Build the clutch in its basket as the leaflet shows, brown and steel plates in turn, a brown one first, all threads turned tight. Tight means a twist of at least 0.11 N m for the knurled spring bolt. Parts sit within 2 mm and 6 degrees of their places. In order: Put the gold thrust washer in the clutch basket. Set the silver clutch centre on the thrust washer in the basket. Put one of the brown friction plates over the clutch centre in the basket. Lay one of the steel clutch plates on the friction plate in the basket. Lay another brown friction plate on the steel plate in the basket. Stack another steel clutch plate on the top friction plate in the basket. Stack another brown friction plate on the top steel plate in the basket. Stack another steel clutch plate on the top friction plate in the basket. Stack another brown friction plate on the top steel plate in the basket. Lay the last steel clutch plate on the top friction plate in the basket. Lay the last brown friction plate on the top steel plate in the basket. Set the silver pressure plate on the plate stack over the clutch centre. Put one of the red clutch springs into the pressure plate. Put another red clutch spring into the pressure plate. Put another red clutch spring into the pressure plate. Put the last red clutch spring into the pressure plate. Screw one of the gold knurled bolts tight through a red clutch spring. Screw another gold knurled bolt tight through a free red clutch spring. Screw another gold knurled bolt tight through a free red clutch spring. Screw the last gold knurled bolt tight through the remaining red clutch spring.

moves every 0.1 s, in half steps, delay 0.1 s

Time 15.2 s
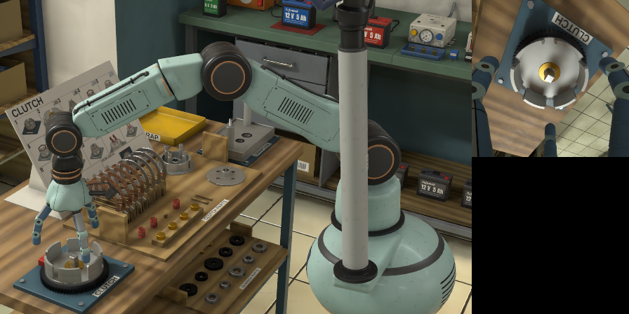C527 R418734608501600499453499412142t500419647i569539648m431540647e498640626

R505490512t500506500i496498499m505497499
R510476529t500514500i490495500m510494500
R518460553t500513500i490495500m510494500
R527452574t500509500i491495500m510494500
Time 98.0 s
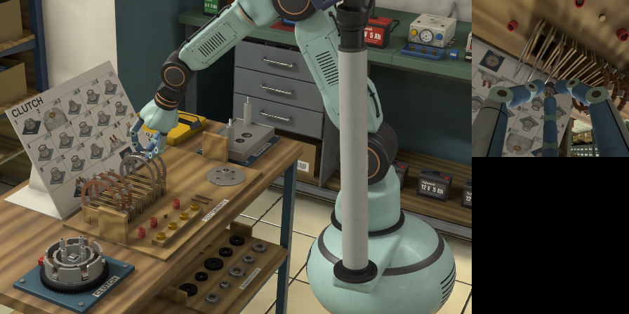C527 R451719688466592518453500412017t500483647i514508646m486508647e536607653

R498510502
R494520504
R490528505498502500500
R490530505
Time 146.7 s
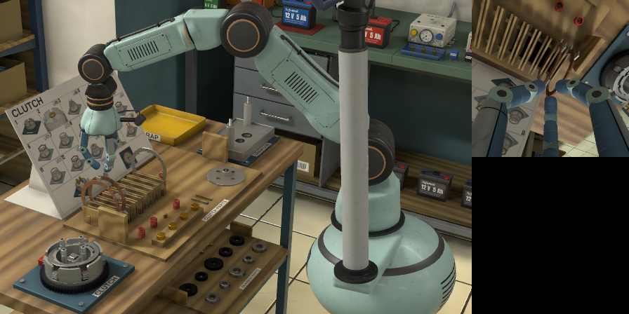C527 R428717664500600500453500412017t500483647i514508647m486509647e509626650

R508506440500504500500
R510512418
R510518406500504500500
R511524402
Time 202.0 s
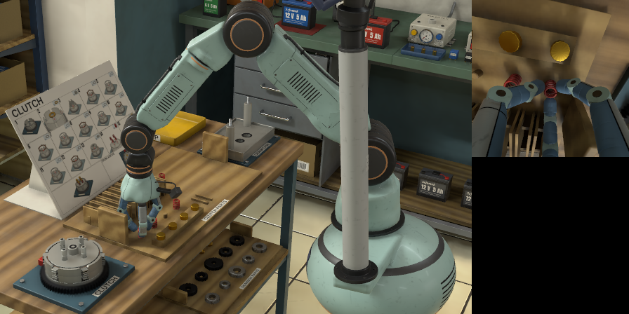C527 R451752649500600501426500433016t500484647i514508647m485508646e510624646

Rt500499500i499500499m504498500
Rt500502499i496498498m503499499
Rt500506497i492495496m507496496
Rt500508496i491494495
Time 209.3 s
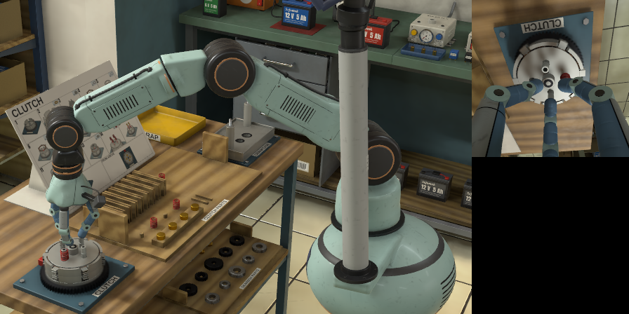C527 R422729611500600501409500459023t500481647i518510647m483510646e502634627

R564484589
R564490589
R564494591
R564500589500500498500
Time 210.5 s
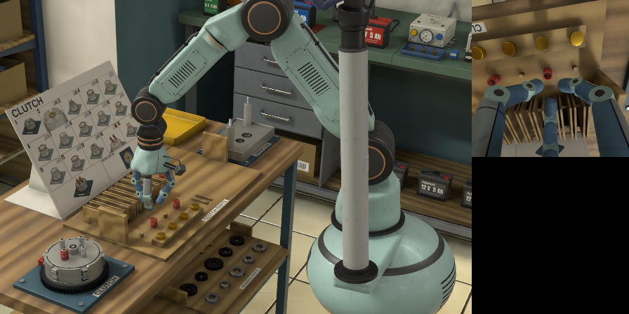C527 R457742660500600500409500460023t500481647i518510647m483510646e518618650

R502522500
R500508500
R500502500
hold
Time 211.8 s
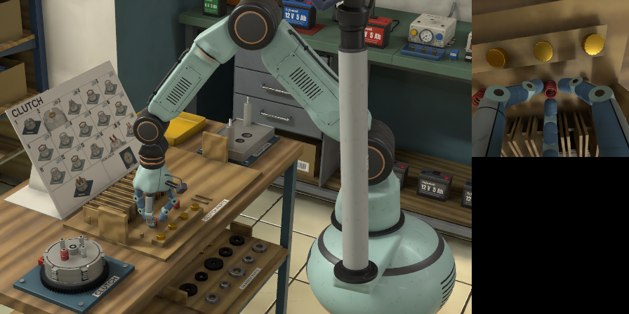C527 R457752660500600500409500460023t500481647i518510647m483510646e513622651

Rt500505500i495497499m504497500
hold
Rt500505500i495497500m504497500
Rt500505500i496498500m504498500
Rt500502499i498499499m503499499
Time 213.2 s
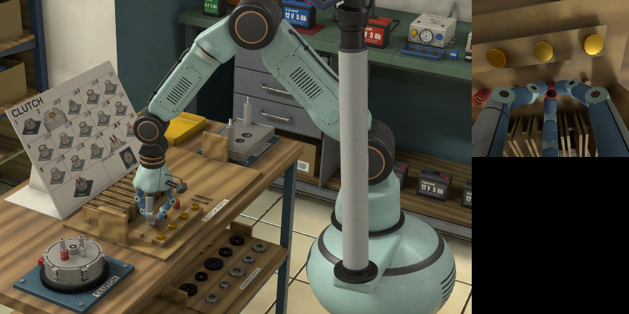C527 R457750660500600500409500460012t500487646i513507646m488507646e515621651

R480434477
R466426464
R457430453500502498500
R446438442
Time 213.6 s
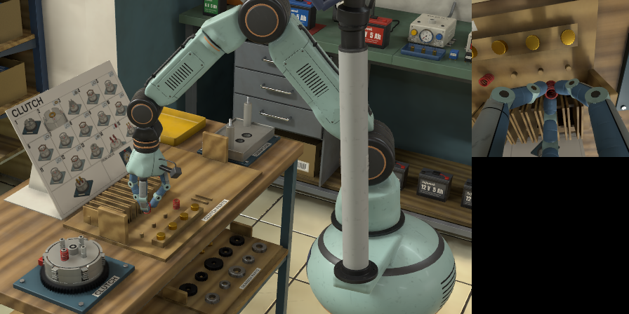C527 R452736654500600500408500460012t500487646i513508646m488506645e519617646

R440450436500502500500m509498496
R435460431
R433468429
R433474429498502500500
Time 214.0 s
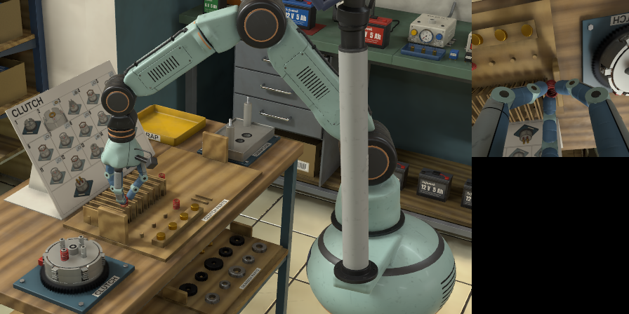C527 R438725640500600501408501461012t500487646i513508646m488506645e513621640

R433478429
R431484427
R431490427500502502500i489492494m510499496
R435496429
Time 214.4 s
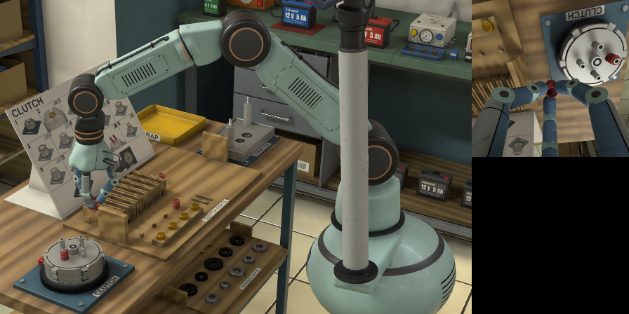C527 R423721625501600500408501462012t500487646i513508646m488506645e504631632

R442502438500502502500
R459512457500504502500
R476518474
R489520489
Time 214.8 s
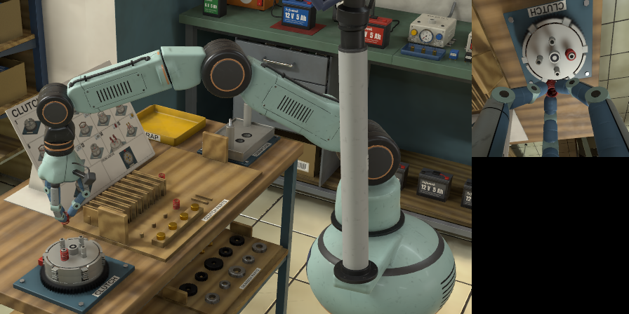C527 R413722613500600501407501464012t500487646i514507647m489507645e496643627

R496520496
R500516500
hold
hold
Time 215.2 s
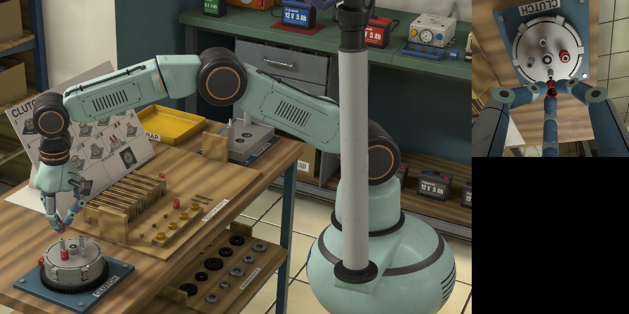C527 R412726612500600500407500464012t500487646i514507647m489507645e496644626

Rt501506498i487493493m509499497
hold
hold
R500506500498500500500
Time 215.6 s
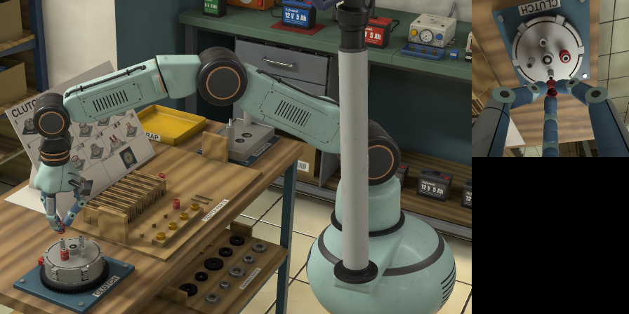C527 R412726612500600500407500464012t500487646i514507647m489507646e496644627

R500514500
R500520500
R500520500500502498500
R500514502
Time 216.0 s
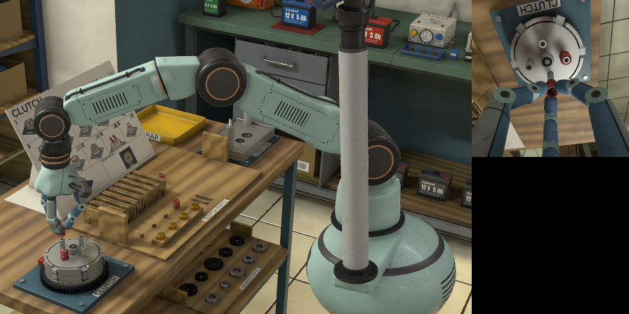C527 R412729612500600499407500464012t500487646i514508647m489507646e495645627

R498510502
R498506502
R498506502
R500506500
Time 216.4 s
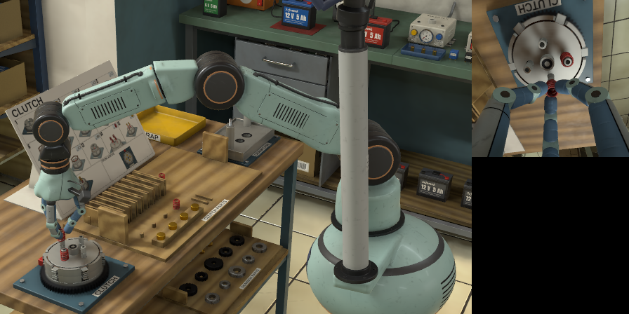C527 R412731613501600499406501465012t500487646i514508647m489507646e494646627

R500506500
hold
R500502500
Rt501505497i486493492m508498496
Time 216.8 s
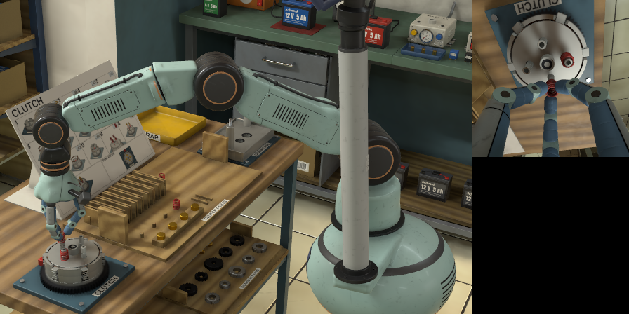C527 R411732613501600499406501465012t500487646i514508647m489507646e494647627

hold
hold
R500508500
R500518500
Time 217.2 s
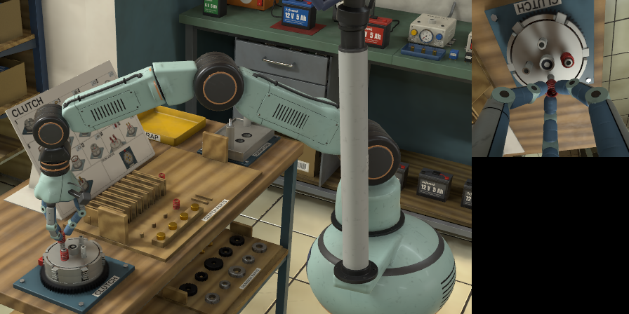C527 R411732612501600499406501465012t500487646i513508646m488507646e494647627

R500522500
R500520500t501504498i490495494m506499497
R500514500t500501499i496498498m502500499
Rt500499500i501501500m499501500
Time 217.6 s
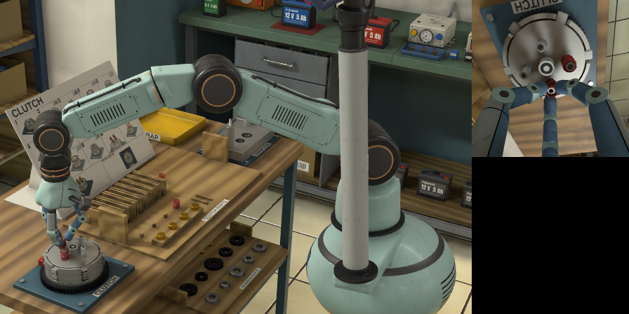C527 R412737612501600499406501465012t500487646i514508646m488507646e493648627

Rt500497500i503501500m497502500
Rt500497500i503502500
Ri502501500
Rt500498500i501501500m498501500
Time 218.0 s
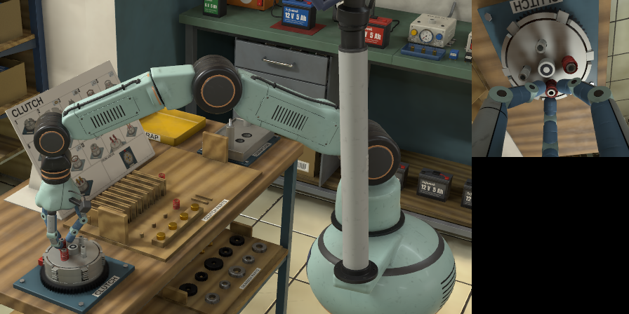C527 R412737612501600499406501465019t500484646i517509646m485508646e493648627

Rt500498500
Rt500498501m498501501
Rm499501501
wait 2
R502486500
R504472504
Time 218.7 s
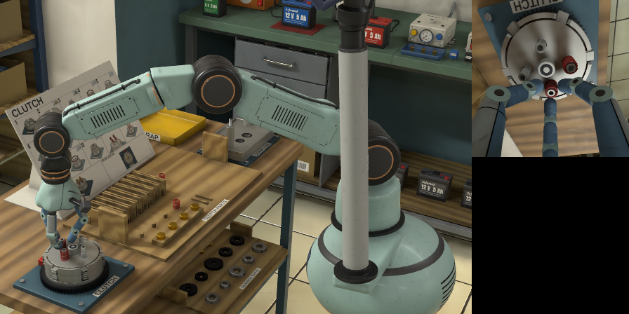C527 R412736612501600499406501465023t500481647i517510646m483510647e494648627

R517464521500504500500
R531464538500508500500
R546468557500510500500
R557478570500510500500
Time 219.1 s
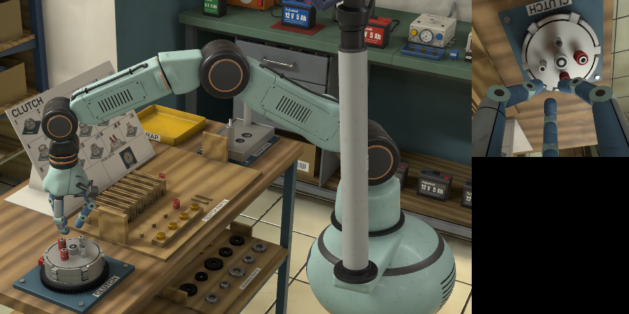C527 R418728620500600499405500470023t500481647i517510646m483510647e499637631

R563488578500510500500
R565494581500508500500
R565500579500508498500
R563504576500508498500
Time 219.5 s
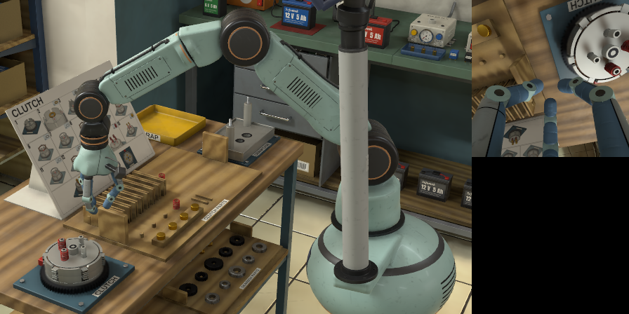C527 R432727638500600499403500476023t500481647i517510646m483510647e510624640

R563508576500506498500
R563510578502506498500
R563514578502508498500
R563516578500508500500
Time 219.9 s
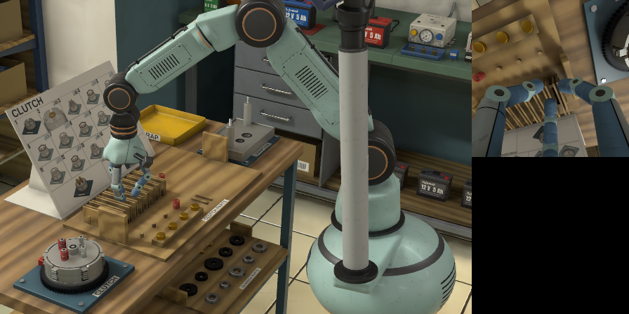C527 R446729655500600499402500482023t500481647i517510646m483510647e518617647

R563518576500508500500
R563522578502510498500
R561528576502510498500
R559532574502512500500
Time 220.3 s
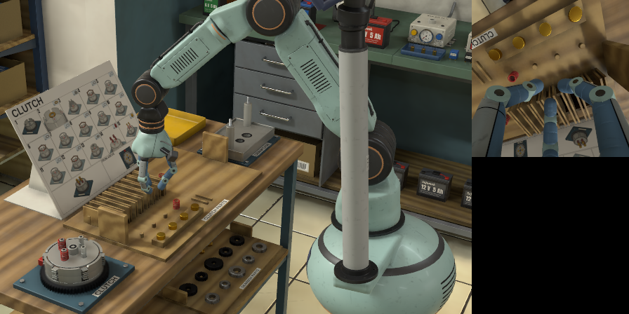C527 R459734671500600499401500488023t500481647i517510646m483510647e524614654

R554540566500516500500
R543546553500516500500
R526542534502516498500
R513532517502512498500
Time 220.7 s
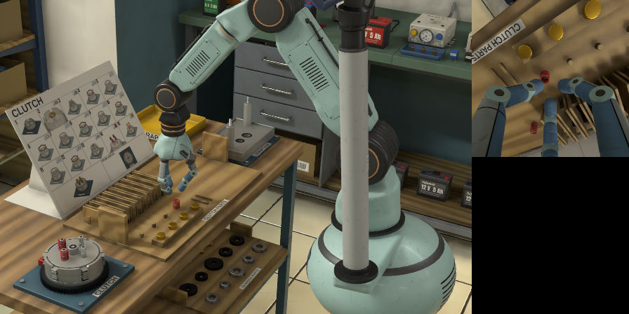C527 R469743683500600499400500500023t500481647i517510646m483510647e524616660

R506518504502506500500
hold
hold
hold
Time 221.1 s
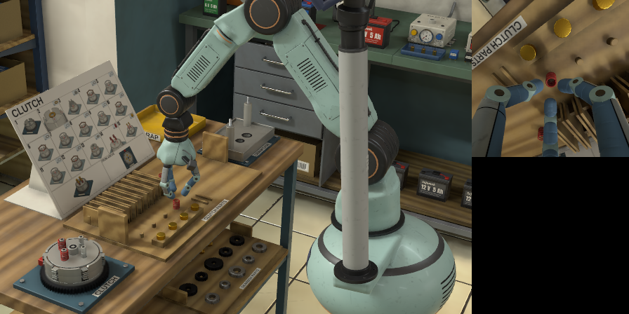C527 R470745684500600500400500503023t500481647i517510646m483510647e523617661

hold
R498514500
R498526498
R498530498
R500526500
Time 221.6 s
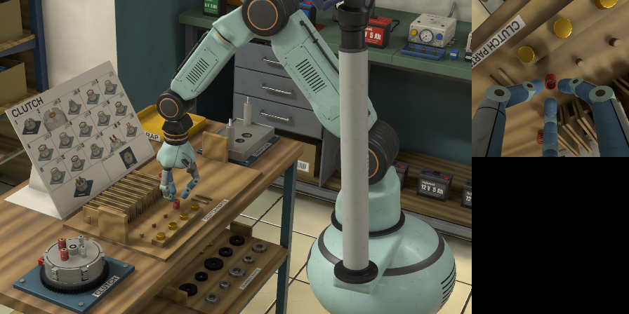C527 R469749683500600500400500503023t500481647i517510646m483510647e520619662

R500516500
R500506500
hold
Rt500505500i496498500m504497500
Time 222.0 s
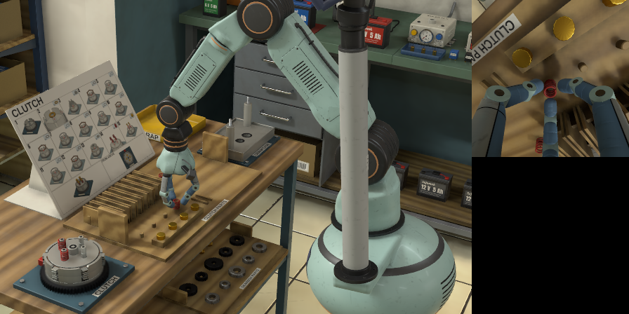C527 R469752683500600500400500503023t500481647i517510646m483510647e519620662

hold
Rt500505500i496498500m505497500
Rt500503500i496497500m505497500
Rt500502499i499499499m502499499
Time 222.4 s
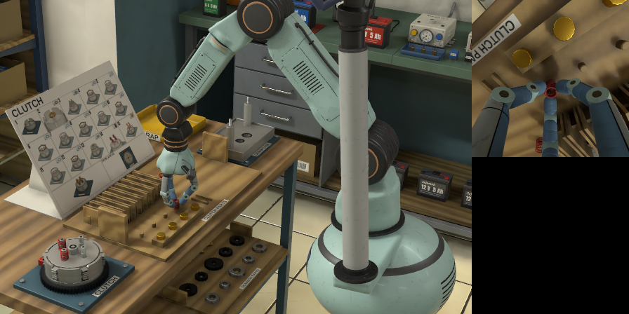C527 R469752683500600500400500503015t500485647i514508647m487507647e519620662

Rt500505498i495497497m505497497
Rt500508496i491495495m509495494
Rt500510495i489493494m511494493
Rm510494494
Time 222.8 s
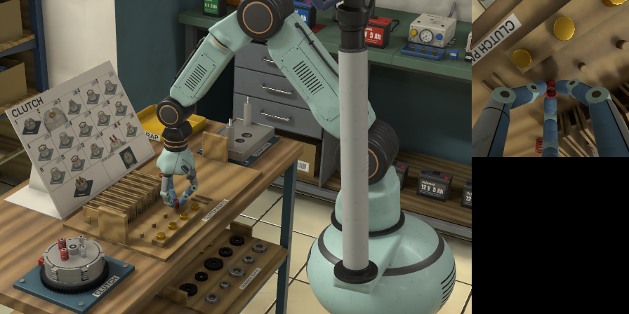C527 R469752683500600500400500503012t500486647i513508646m489507646e519620662

hold
Rt500506497i493495496m505495497
hold
hold
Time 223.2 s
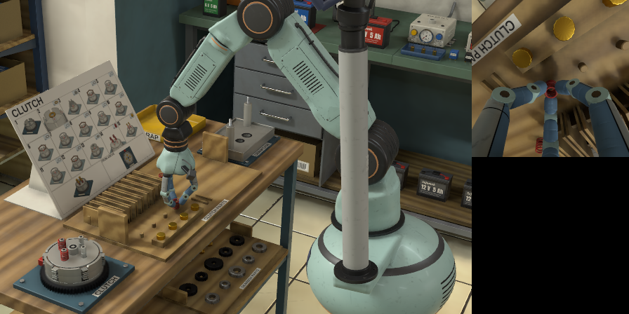C527 R469752683500600500400500503013t500486647i513508646m488507646e519620662

R500486498i493496497
R498470496
R487458479500502500500
R477450458
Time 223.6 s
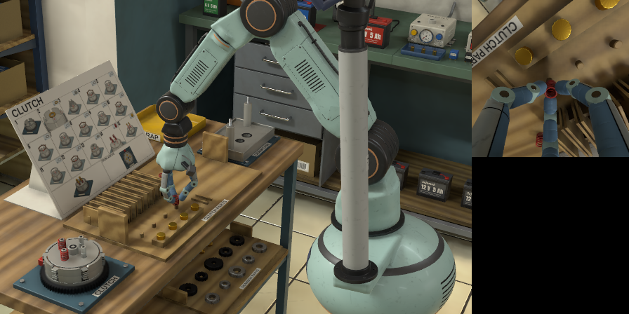C527 R468746682500600500400500504013t500486647i513508646m488507646e522617660

R464448437498502500500
R455448423498502500500
R452454415t500507497i493494496m507496497
R450462412500502500500t500508496i492493495m508496496
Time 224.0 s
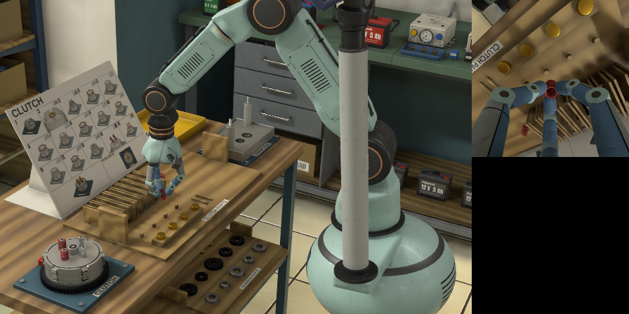C527 R459735666500600500400500505013t500486647i513508646m488506646e523614652

R448468410t500509496i491492494m509495495
R448472410t500508496i492493495m508495496
R446472408498502500500t500509496i491493495
R446474406i490493495m509495496
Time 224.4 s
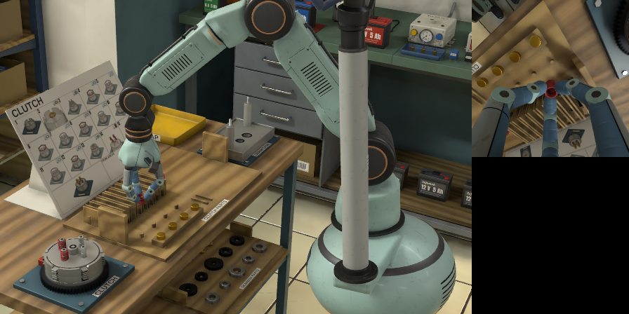C527 R448728646500600500400500506012t500486646i513508646m488506646e519616643

R448476408m509495495
R448478408i490493494
R446480408500502502500
R446482406t500508496i491493495m507495496
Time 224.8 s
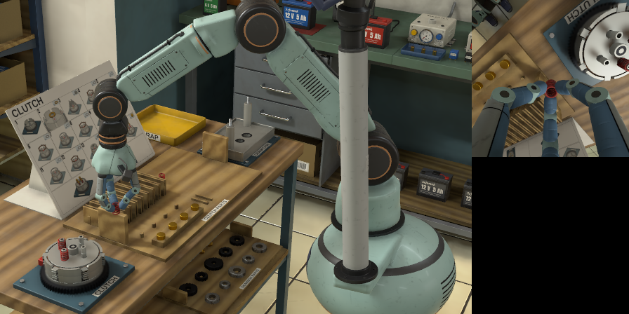C527 R436723626500600500400500507012t500486646i513508646m489506646e513621635

R448486408498504500500t500507497i493494496m505496497
R452492417498504500500
R462502435t500508496i492493495m507496496
R475512458500504502500t500509496i491493495m508495496
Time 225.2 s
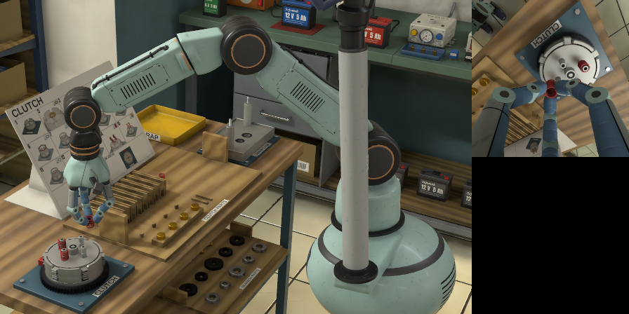C527 R426722608501600500400501509012t500486647i513508646m488506646e506629626

R489518481i490493494m509495495
R496520496
R500516500
hold
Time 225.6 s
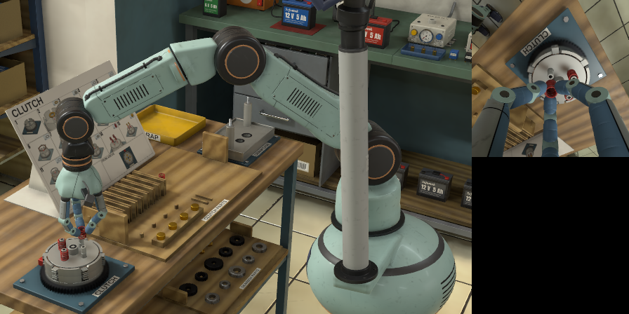C527 R424726605500600500401500511012t500486647i513508646m489506646e504632625

hold
hold
R500506500
R500514498
R500520498
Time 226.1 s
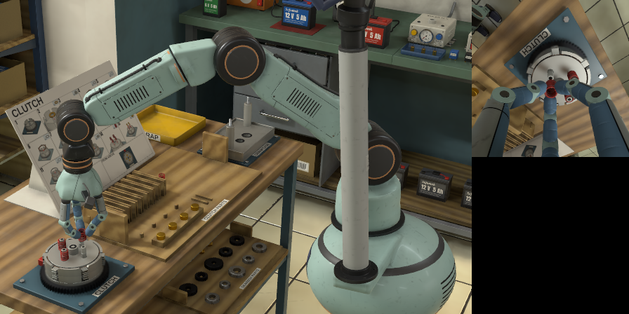C527 R424727605500600500401500511012t500486647i513508646m489506646e503632625

R502520498
R500516500
R498510502
R498506504i490492494m508495496
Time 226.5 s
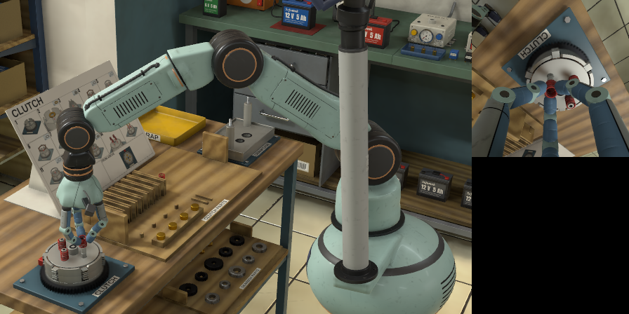C527 R424731605500600500401500511012t500486647i513508646m489506646e503634624

R500504502
R500506500500500498500
R500508500
R500508500
